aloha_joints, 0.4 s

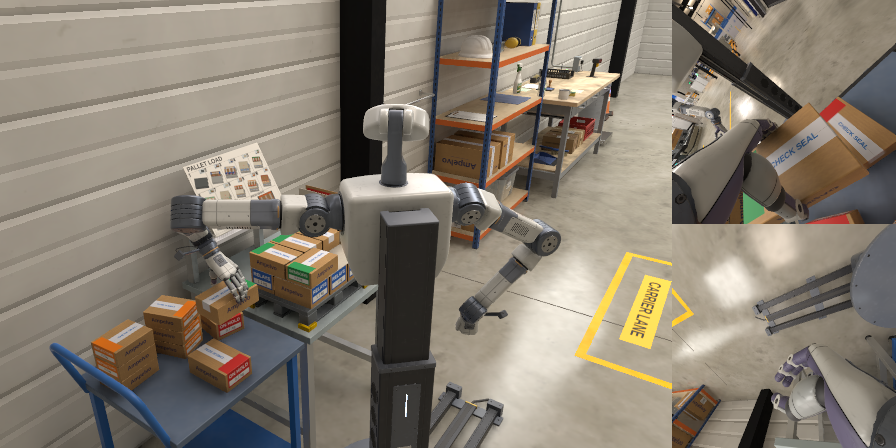R joints 23 62 -112 111 144 72 136, 270 -370 51, 94 -29 -17, -17 5 -99, 15, tips 15 32 124, 24 62 125, 7 62 125, -10 40 66, -21 39 60. L joints 5 96 -39 95 -58 81 30, 279 501 233, 9 -8 -99, 75 66 2, 96, tips 15 12 122, 21 -113 119, 4 -112 123, -12 -112 119, -28 -105 102. Torso joints 786. Base. Camera -1344 385 1202, 90 -14 -41, -16 -99 -1
[0.084, 1.671, -0.677, 1.666, -1.013, 1.417, 0.531, 1.00, 0.015, 0.012, 0.122, 0.021, -0.113, 0.119, 0.004, -0.112, 0.123, -0.012, -0.112, 0.119, -0.028, -0.105, 0.102, 0.405, 1.090, -1.956, 1.929, 2.510, 1.258, 2.379, 0.16, 0.015, 0.032, 0.124, 0.024, 0.062, 0.125, 0.007, 0.062, 0.125, -0.010, 0.040, 0.066, -0.021, 0.039, 0.060, 0.786, 0.000, 0.000, 0.000]

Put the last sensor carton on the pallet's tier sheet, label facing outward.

[0.269, 1.448, -0.467, 1.817, -1.137, 1.641, 1.004, 0.98, 0.010, -0.011, 0.124, 0.021, -0.097, 0.124, 0.006, -0.094, 0.125, -0.012, -0.097, 0.123, -0.028, -0.105, 0.102, 0.405, 1.090, -1.956, 1.927, 2.509, 1.257, 2.381, 0.16, 0.015, 0.031, 0.125, 0.024, 0.062, 0.125, 0.007, 0.062, 0.125, -0.010, 0.040, 0.066, -0.021, 0.039, 0.060, 0.787, 0.000, 0.000, 0.000]
